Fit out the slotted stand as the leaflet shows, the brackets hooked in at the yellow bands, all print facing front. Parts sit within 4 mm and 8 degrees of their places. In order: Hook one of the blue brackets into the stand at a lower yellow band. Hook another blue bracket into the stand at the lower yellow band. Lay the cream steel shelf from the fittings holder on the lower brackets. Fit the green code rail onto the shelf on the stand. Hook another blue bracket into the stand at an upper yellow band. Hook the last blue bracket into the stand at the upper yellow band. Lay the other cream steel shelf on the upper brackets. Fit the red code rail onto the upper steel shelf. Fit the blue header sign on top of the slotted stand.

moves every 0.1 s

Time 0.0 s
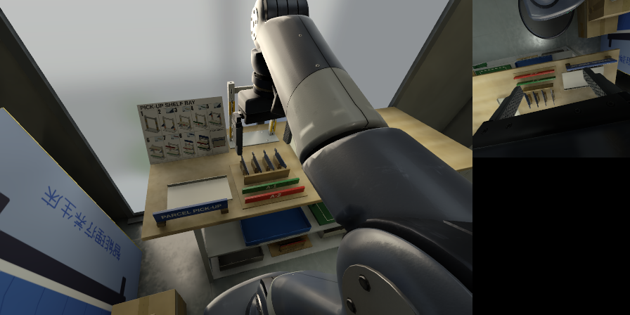C542 R516570335501600501405501469110e527530253

hold
B505501500
B518505500
B533509500
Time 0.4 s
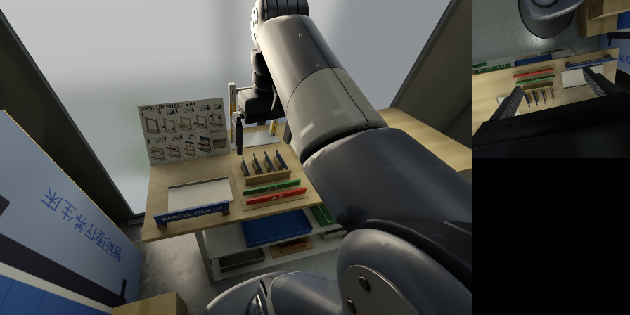C542 R516570335500600501405501468110e528530253

B544511500
B545511500
B538510500
B525507500
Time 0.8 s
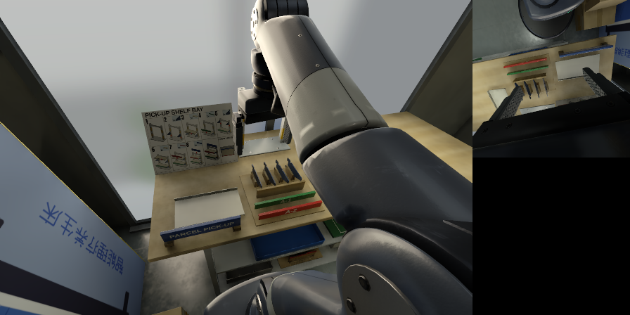C542 R516570335501600500405501469110e529530251

hold
hold
hold
hold
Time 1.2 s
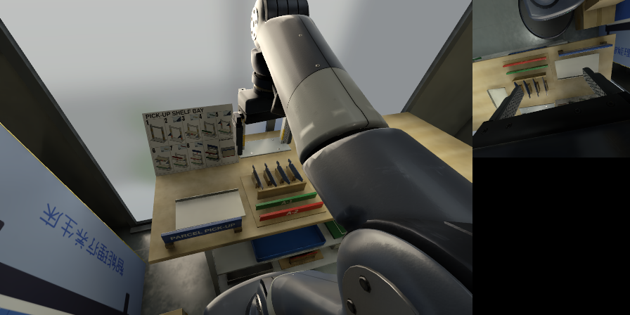C542 R516570335501600501405501469110e527530254

hold
hold
hold
R501499500
R500494500e500494500
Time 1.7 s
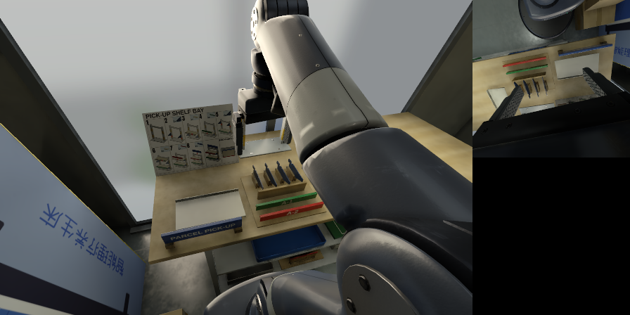C542 R516570335501600500405501468110e527530253

R500486500e500486500
R501480500e500480500
R501475500e500479501
R500474500e500479501
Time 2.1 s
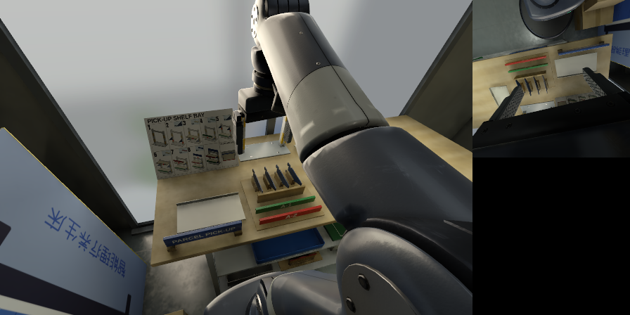C542 R516569335501600500405501469110e527530254

R500479501e500480501
R501480501e500480500
R501480500e500480500
R500481500e500480500
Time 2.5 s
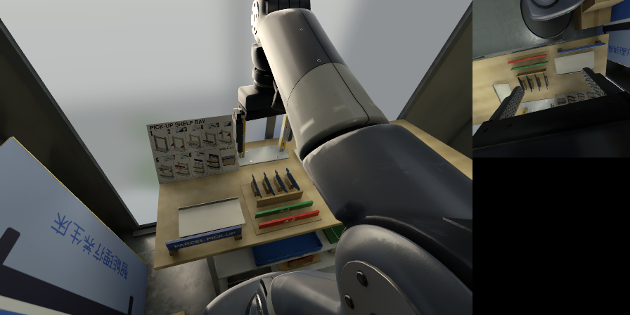C542 R516568335501600500405501469110e527530254

R500486500e500480499
R501494500e500487498
hold
hold
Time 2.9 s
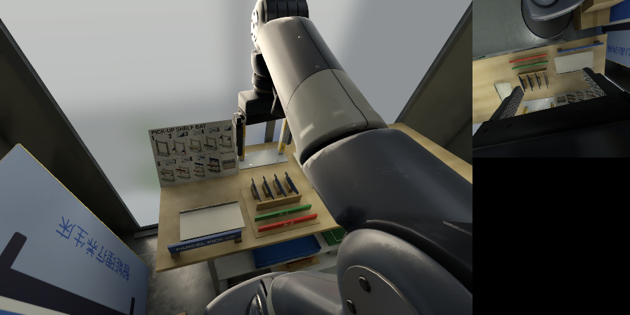C542 R516570335501600500405501469110e527530253

hold
R500499500
R501501501500501501460
R505511506498508505460
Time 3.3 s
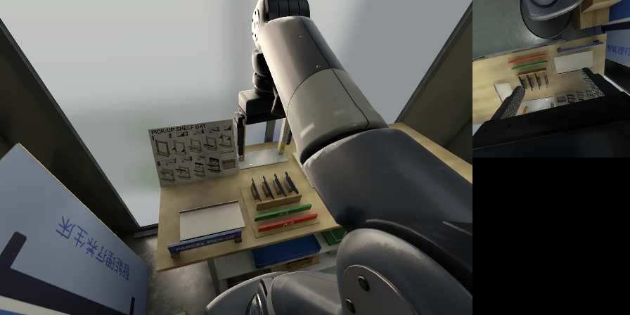C542 R516571335499600500404499471102e527530253

R510523512497517509460
R513532518496524513460
R516538520495528516460
R517539521495530517460
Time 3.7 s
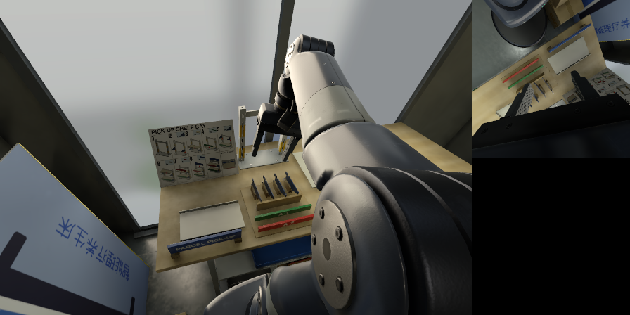C542 R522586343477597498403477508066e524529260

R517538522495530516460
R517538522495530516462
R517538522496530517500
R517537522496530517500
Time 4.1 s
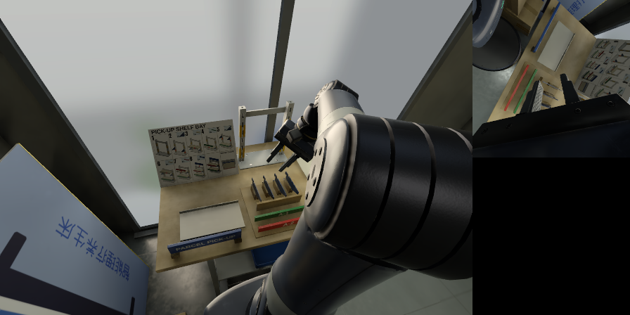C542 R530603353453588507426456551030e526528271

R517536522496530516500
R518536522496530516500
R519536522496530517500
R519536522496529516500
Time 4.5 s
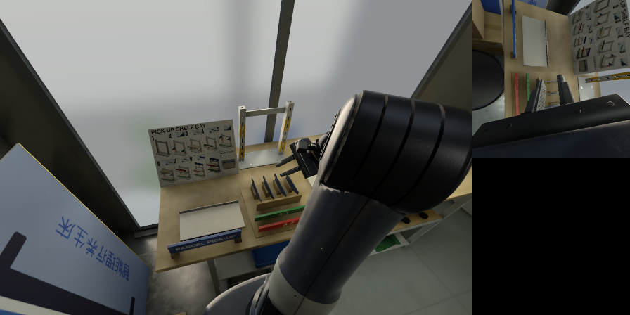C542 R538619362439575527469447579024e534530284

R519536523495530516500
R520536523495530516500
R521536522495530515500
R521536521494530515500
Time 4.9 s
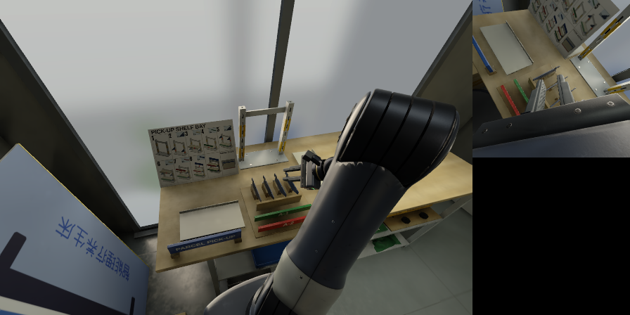C542 R547635372440563550521452585024e546535297

R522537521493531515500
R523538522493531515500
R523537521493530514500
R523537520493530514500
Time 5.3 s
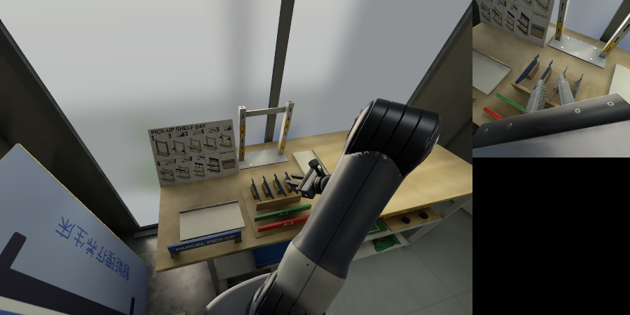C542 R557652381454557568567471569024e557544308

R524538520493531514500
R524537520493530514500
R523537519493530514500
R518529515495524510500
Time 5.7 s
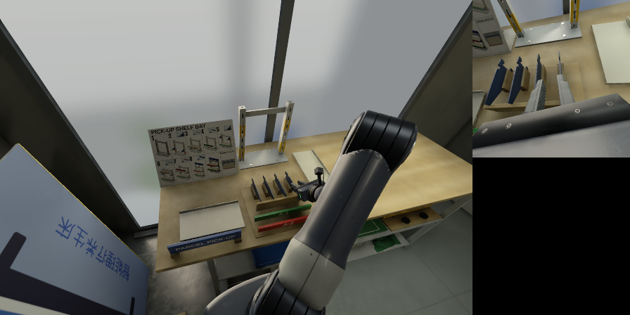C542 R568669389475557578594495533024e565555320

R513520510497517507500
R507510506498509504500
R502503502
hold
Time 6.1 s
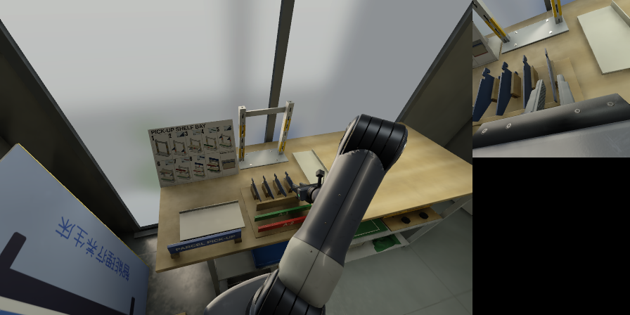C542 R571673391481558580597501522024e566559324

R499499500
hold
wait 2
R499498500
hold
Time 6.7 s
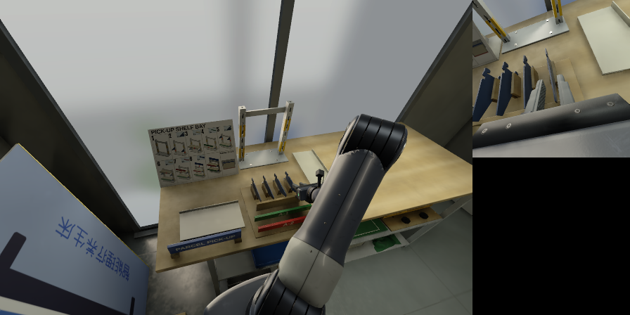C542 R571673392481558580597500522024e566559324

hold
hold
R498508505501501500500
R496516510501501499500
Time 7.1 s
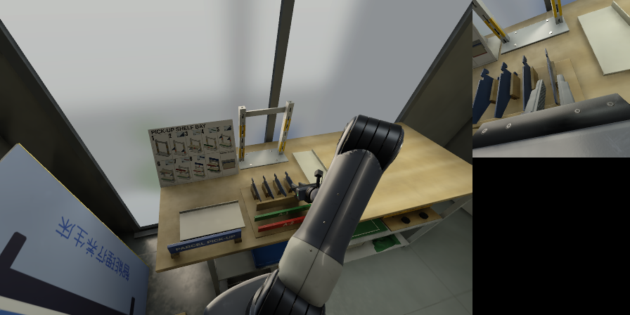C542 R570675393482557580598500522024e566560325

R496519513501500499500
R496518513
R497515511
R497510508
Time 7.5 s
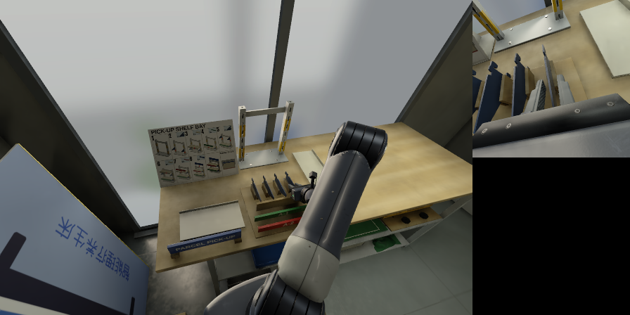C542 R569683399482557581598499522024e566568331

R498504503
R500501500
hold
R500499500
R499499500500500500476
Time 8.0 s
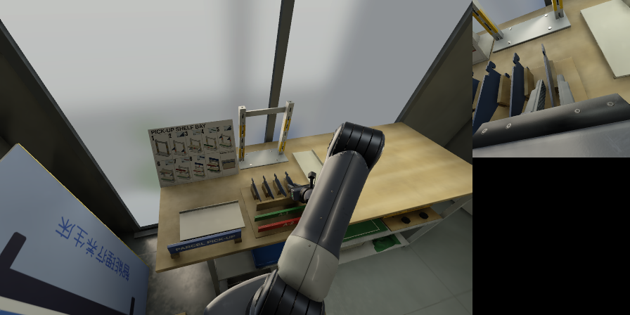C542 R568683399482557581598499522024e566569333

hold
hold
hold
hold
